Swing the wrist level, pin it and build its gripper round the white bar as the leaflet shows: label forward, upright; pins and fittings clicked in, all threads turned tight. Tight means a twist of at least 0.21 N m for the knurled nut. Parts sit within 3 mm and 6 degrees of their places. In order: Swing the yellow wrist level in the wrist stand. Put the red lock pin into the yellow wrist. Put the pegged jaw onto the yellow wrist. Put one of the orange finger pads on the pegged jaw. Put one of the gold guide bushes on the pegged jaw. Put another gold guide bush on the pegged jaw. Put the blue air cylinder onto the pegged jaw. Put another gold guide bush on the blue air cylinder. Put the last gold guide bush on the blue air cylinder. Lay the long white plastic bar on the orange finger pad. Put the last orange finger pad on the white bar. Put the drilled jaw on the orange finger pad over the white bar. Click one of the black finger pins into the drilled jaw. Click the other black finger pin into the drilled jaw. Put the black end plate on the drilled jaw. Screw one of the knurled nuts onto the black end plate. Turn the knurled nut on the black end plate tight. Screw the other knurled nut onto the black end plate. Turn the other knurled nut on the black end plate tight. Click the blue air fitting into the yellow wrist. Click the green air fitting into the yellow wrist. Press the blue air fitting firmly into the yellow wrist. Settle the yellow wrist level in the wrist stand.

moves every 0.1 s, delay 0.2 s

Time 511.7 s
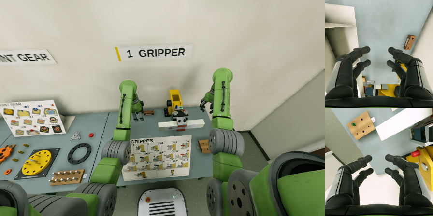C549 R577637368504600504407502537029t518477646i518522647m482522646r482478647e558597292 L461649365506600504486497599040t518528647i518472647m482472647r482528646e453616291

R521541472501513499500
R518541472501513499500
R517541472501512499500
R517542472501512499500
R518542472501513499500
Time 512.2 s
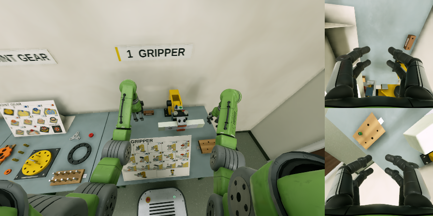C549 R591658355506600506419501559029t518477646i518522647m482522646r482478647e560610280 L461649365506600504486497599040t518528647i518472647m482472647r482528646e453616292

R518542472501513499500
R517541472501512500500
R515538474501511500500
R512530480501509499500
R508523485501506499500
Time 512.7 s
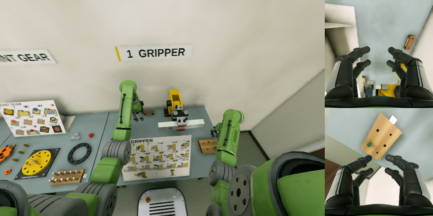C549 R600681340507600506435501576029t518477646i518522647m482522646r482478647e559621269 L461649366506600504486497599040t518528647i518472647m482472647r482528646e453616292

R504515492501503499500
R501509496
R500504498
hold
hold
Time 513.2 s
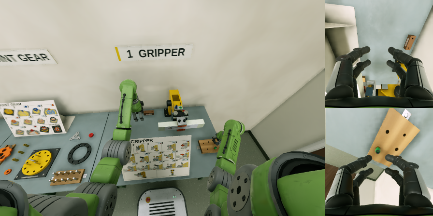C549 R604692334508599506443500582029t518477646i518522647m482522646r482478647e558625265 L461649366506600504486497599040t518528647i518472647m482472647r482528646e453616292

hold
hold
R499499500
R498499500
hold
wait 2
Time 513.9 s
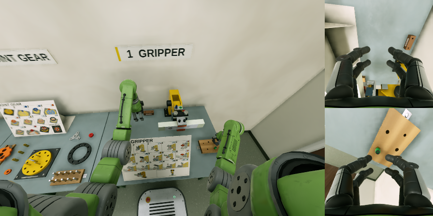C549 R604693334509599506443500582029t518477646i518522647m482522646r482478647e558625265 L461649366506600504486497599040t518528647i518472647m482472647r482528646e453616292

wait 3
R500504499
R501509499
R502515498
R502518499t500502500i500497499m500498500r500504499
R501518499t500504500i500494499m500495500r500506499
R500514499t500504500i500495500
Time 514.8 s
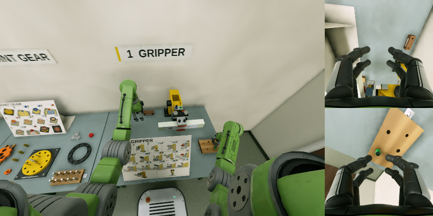C549 R605696334509599506443500582029t518477646i518522647m482522646r482478647e559626265 L461649366506600504486497599040t518528647i518472647m482472647r482528646e453616292

R499510498t500504500i500496500m500495500r500504500
R499506498t500504500i500496500m500495500r500504500
Rt500504500i500496500m500495500r500504500
Rt500504500i500496500m500495500r500504500
Rt500504500i500496500m500495500r500504500
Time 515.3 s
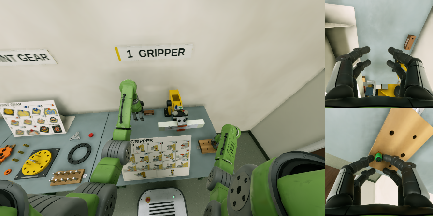C549 R605704334509599506443500582017t518483646i518516646m482516646r482484646e559628265 L461649366506600504486497599040t518528647i518472647m482472647r482528646e453616292

Rt500499500i500501500m500495500r500504500
Ri500501500m500495500r500504500
Rm500495500r500504500
Rm500495500r500504500
Rr500504500
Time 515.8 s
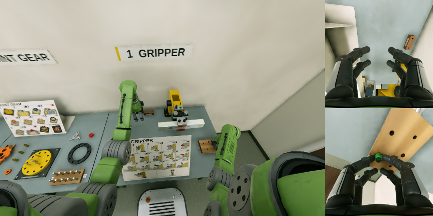C549 R605704334509599506443500582015t518484647i518515647m482509647r482490646e559628265 L461649366506600504486497599040t518528647i518472647m482472647r482528646e453616292

Rt500505498i500492497m500493496r500506497
Rt500515494i500479490m500480488r500520489
Rt500501500i500498500m500496499r500503499
Rt500509497i500486495m500484493r500516493
R499497500t500518491i500474486m500472483r500527484
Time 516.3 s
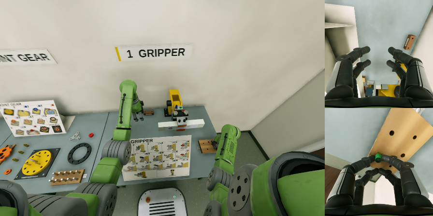C549 R605704334509599506443500582010t518486646i518512646m482504646r482494646e559628265 L461649366506600504486497599040t518528647i518472647m482472647r482528646e453616292

R499494500t500523487i500467480m500466476r500534477
R500489499i500468481m500467477r500533478
R500485498t500522488m500467477r500534478
R500484499t500522489
R499485499t500519491i500471484m500470480r500530481
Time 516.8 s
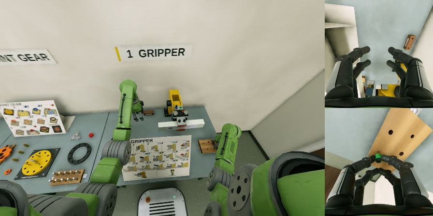C549 R605701334509599506442500582008t518487645i518512646m482504646r482494646e559628265 L461649366506600504486497599040t518528647i518472647m482472647r482528646e453616292

R499489499t500513495i500479491m500478488r500522489e500501501
R499493499t500509497i500485494m500484492r500516492
hold
Rt500510496
R500499499m500483491
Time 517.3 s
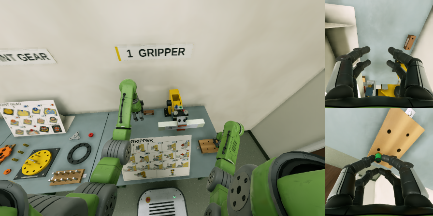C549 R605695334509599506443500582010t518486646i518512646m482504647r482494646e559626265 L461648366506600504486497599040t518528647i518472647m482472647r482528646e453615292

hold
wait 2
R497493503
R494485508
R489473515500498500500
R485464521500497500500
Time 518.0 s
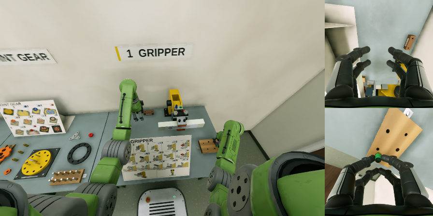C549 R604693335509599506443500582010t518486646i518512646m482504647r482494646e559626265 L461648366506600504486497599040t518528647i518472647m482472647r482528646e453615292

R482457525500497500500t500512495i500484493m500481490r500519491
R482455526500497501500t500515493i500480490m500478487r500522488
R481455527500496501500t500517492i500477488m500475485r500525485
R480455527500496501500t500519491i500474486m500472482r500528483
R478456527500496500500t500521489i500471483m500469479r500531480
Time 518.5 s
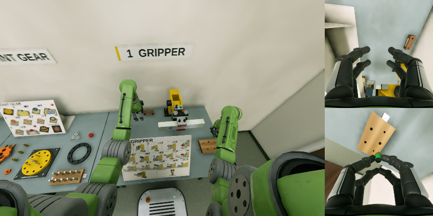C549 R596673347508599507438500579009t518487646i518512646m482504646r482494646e559619272 L461648366506600504486497599040t518528647i518472647m482472647r482528646e453615292

R475457527500496500500t500523488i500468481m500466477r500534478
R472460526500496501500t500520490i500471484m500470480r500530481
R469461526500495501500t500514494i500480491m500478488r500522488
R466464525500495500500t500509496i500486494m500483492r500516492
R464466525500495500500
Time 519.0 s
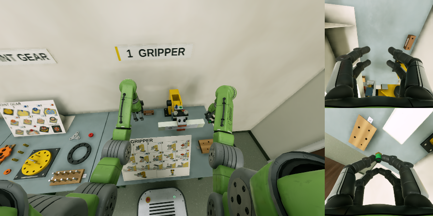C549 R584651362508599507433500574009t518487646i518512646m482504646r482494646e559607283 L461648365506600504486497599040t518528647i518472647m482472647r482528646e453615292

R461469524500495500500t500510496m500483491
R458472522501495500500
R453479520501494500500
R450484517501494500500
R448490514501494500500t500512495i500484493m500481490r500518491
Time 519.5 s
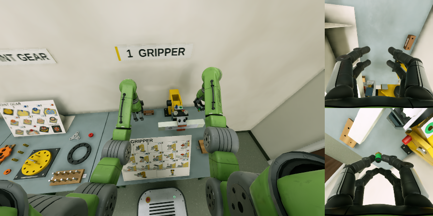C549 R563635375508599508426500567010t518486646i518512646m482505647r482494646e553595295 L461648365506600504486497599040t518528647i518472647m482472647r482528646e453615291

R449494512502493500500t500511496i500486494m500483491r500517492
R457497509502494499500t500512495i500484493m500481490r500518491e481499511
R467500506501496500500t500511496i500485494m500483491r500517492e485501509
R481503503t500512495i500484493m500481490r500519491
R492505501
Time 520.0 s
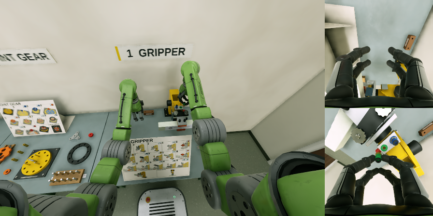C549 R538631383508599510419501559010t518486646i518512646m482504647r482494646e543589301 L462648365506600504486497599040t518528647i518472647m482472647r482528646e453615291

R498504499501499500500
hold
hold
R500499499
hold
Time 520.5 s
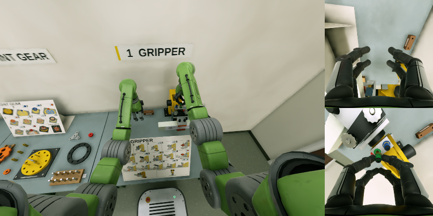C549 R534633383508599511418500557010t518487646i518512646m482504647r482494647e540591302 L461647365506600504486497599040t518528647i518472647m482472647r482528646e453615291

hold
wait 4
R501501498
R502503497500501501500
R503504497
R502505498
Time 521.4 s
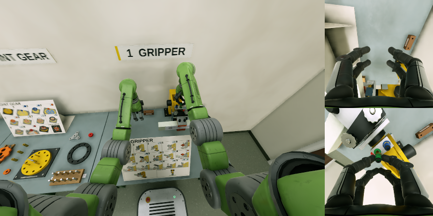C549 R535633383508599511418500557010t518487646i518512646m482504647r482494647e541591302 L462647365506600504486497599040t518528647i518472647m482472647r482528646e453615291

R501505498
R500505498
R500505499
R500504499
R500502499
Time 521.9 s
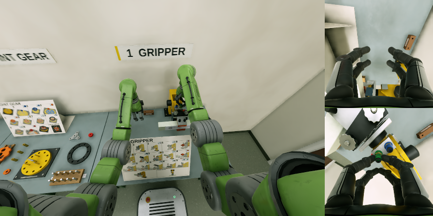C549 R535636383507599511418499558010t518487646i518512646m482504647r482494647e541593301 L461647365506600504486497599040t518528647i518472647m482472647r482528646e453615291

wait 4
Rt500506498i500492497m500490496r500510496
Rt500501500i500499500m500499500r500501500
Rt500499500i500501500m500501500r500499500
Rt500498500i500501500m500501500r500499500
Rt500498499i500502499m500502499r500498499
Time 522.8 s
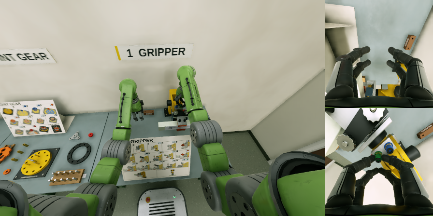C549 R535637383507599511419499558011t518486647i518513647m482505647r482493647e541593301 L462647365506600504486497599040t518528647i518472647m482472647r482528646e453615291

Rt500498499i500502499m500502499r500498499
Rt500494500i500506500m500510499r500490499
Rt500495501i500505501m500512500r500489500
Rt500498500i500503500
Rt500501500i500501500
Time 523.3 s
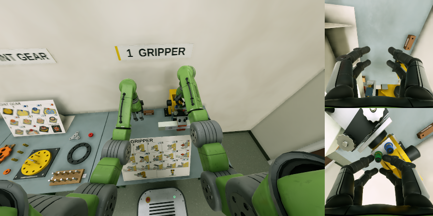C549 R535637383507599511419499558019t518482646i518517646m482510647r482489646e541593301 L462647365506600504486497599040t518528647i518472647m482472647r482528646e453615291

R500497499r500499500
R500492499
R501488498
R501487498
R500490498
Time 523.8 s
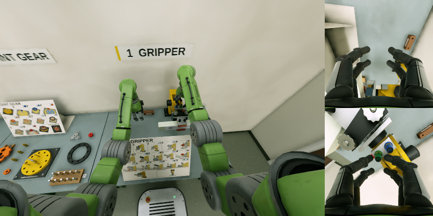C549 R535636383507599511418499558023t518480646i518519646m482519647r482481647e541593302 L461647365506600504486497599040t518528647i518472647m482472647r482528646e453615291

hold
hold
hold
Rt500505500i500496500m500494500r500505500
hold
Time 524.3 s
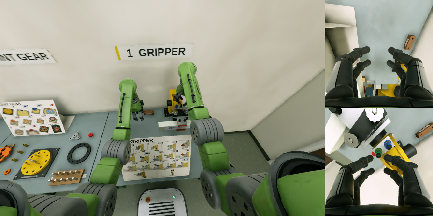C549 R536632383507599511419499558023t518480646i518519646m482519647r482481647e541590302 L462647365506600504486497599040t518528647i518472647m482472647r482528646e453615291

Rt500505500i500496500m500494500r500505500
Rt500505500i500496500m500494500r500505500
Rt500504500i500496500m500494500r500505500
Rt500505500i500495500m500494500r500505500
Rt500505500i500495500m500494500r500505500
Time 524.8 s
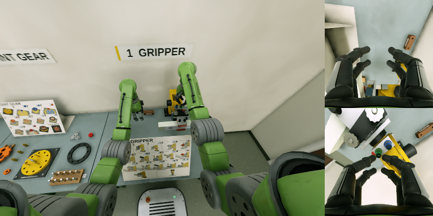C549 R536632383507599511419499558011t518488646i518514646m482511647r482487647e541590302 L462647365506600504486497599040t518528647i518472647m482472647r482528646e453615291

Rt500505500i500495500r500505500
Rt500505500i500495500r500505500
Rt500503500i500495500m500498499
R500500499t500504498i500494497m500492496r500508496
R500502499t500508496i500489495m500487494r500513494
R500504499t500504498i500494497m500493497r500507497
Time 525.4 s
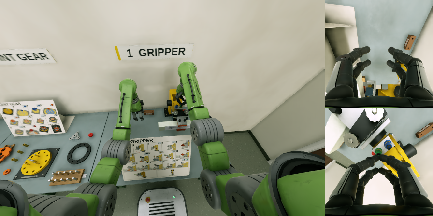C549 R536632383507599511419499558000t518494647i518508647m482506648r482493648e541590302 L462647365506600504486497599040t518528647i518472647m482472647r482528646e453615291

R500504499i500495498
R500505498m500491497
R500509498t500506497i500491496m500489495r500511495
R500512499t500506498m500488495r500510496
R500513499
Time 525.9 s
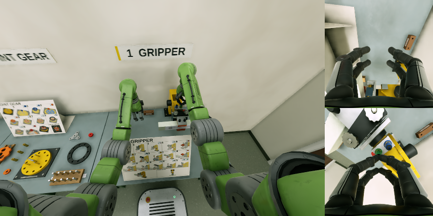C549 R536633383507599511418499558000t518495646i518508647m482506647r482494647e541591302 L462647365506600504486497599040t518528647i518472647m482472647r482528646e453615292

R501515500
R501517500
R500517499
hold
hold
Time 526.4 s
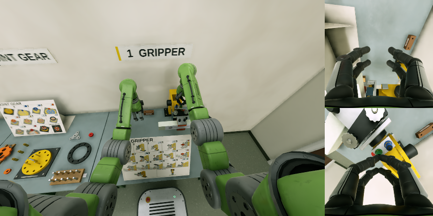C549 R536634385506599512418499558000t518496645i518509646m482505647r482493647e541592304 L462647366506600504486497599040t518528647i518472647m482472647r482528646e453615293

hold
R500515499
R500512499
R500508499500500499500t500502499i500492497m500491496r500508496
R500504499t500494500i500500499m500501498r500499498
R500500499t500486501i500509500m500512499r500489499
R500496498t500484502i500513501m500516500r500486500
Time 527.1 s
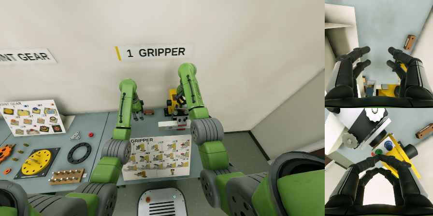C549 R536634384506599511418499558000t518496645i518509646m482505647r482493647e541591304 L461647366506600504486497599040t518528647i518472647m482472647r482528646e453615293

R500493497t500487502i500511501
L500498497501501500500
R500500497t500498500r500498500
R500504498 L500499498500500500500
R500507500
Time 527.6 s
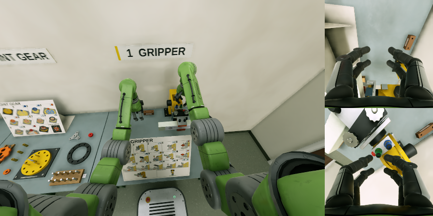C549 R536632383507599511418499558026t518479647i518520647m482520647r482480647e541590301 L461647365506600504487497599040t518528647i518472647m482472647r482528646e453615291

R500508500
R500508499
R500508498
R500505498
R500502499
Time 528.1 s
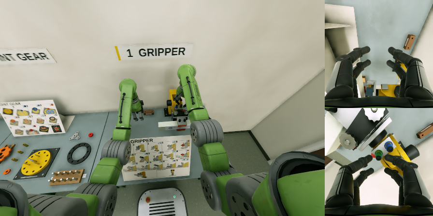C549 R536636383507599511418499558027t518479647i518521647m482521647r482479647e541592301 L462647365506600504487497599040t518528647i518472647m482472647r482528646e453615291

hold
hold
Rt500506500i500494500m500494500r500505500
hold
Rt500506500i500494500m500494500r500505500
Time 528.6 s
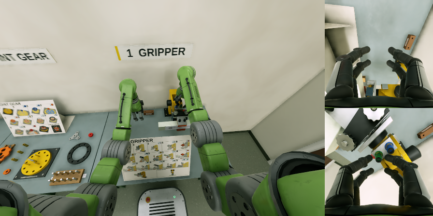C549 R536638383507599511418499558026t518479647i518521647m482521647r482479647e541593301 L462647365506600504487497599040t518528647i518472647m482472647r482528646e453615291

Rt500506500i500494500m500494500r500505500
Rt500505500i500494500m500494500r500505500
Rt500501500i500499500m500494500r500505500
Rt500500499m500494500r500505500
Rm500494500r500505500
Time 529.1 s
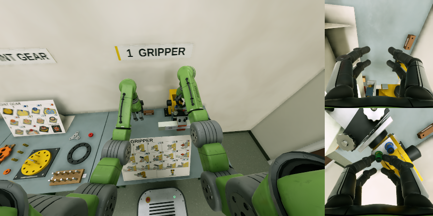C549 R536638383507599511418499558012t518486648i518514648m482511647r482487647e541593301 L462647365506600504487497599040t518528647i518472647m482472647r482528646e453615291

Ri500499499r500506500
Rt500502499i500496499m500498499r500502499
Rt500515494i500478490m500480489r500519490
Rt500527486i500462477m500465475r500534476
R500499498t500534478i500454465m500457463r500542464
Rr500542466
R500498498
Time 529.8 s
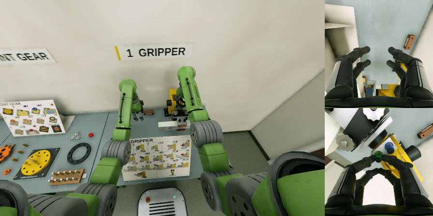C549 R536638383507599511418499558008t518488646i518512646m482504645r482495645e541593301 L462647365506600504487497599040t518528647i518472647m482472647r482528646e453615291

R500495498
R500494498t501532479
hold
hold
hold
hold
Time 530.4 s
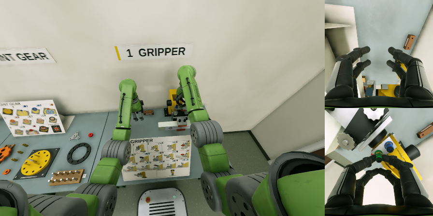C549 R536636383507599512418499558007t519489645i518512646m482504645r482495645e541593301 L462647365506600504487497599040t518528647i518472647m482472647r482528646e453615291

R500501499
hold
hold
hold
hold
